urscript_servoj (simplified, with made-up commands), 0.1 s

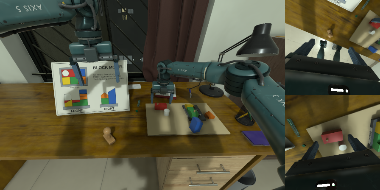R joints 99 28 -112 59 -74 79 43, 601 -239 815, 0 0 -100, -26 -96 0, 95. L joints 121 14 -100 71 -61 98 -124, 493 49 1036, 0 0 -100, 0 -100 0, 110. Torso joints 262. Base. Camera 116 -19 1209, 81 -18 -56, -22 -98 0
right: servoj([1.7265, 0.4902, -1.9545, 1.0236, -1.2903, 1.3823, 0.7475])
right: rq_move(35)
left: servoj([2.1129, 0.2428, -1.7452, 1.2322, -1.0642, 1.7126, -2.1622])
left: rq_move(0)
set_torso([0.262])
set_base([0.000, 0.000, 0.0000])

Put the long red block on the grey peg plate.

right: servoj([1.7209, 0.4806, -1.9588, 1.0115, -1.2936, 1.3824, 0.7543])
set_base([0.000, 0.000, -0.0001])
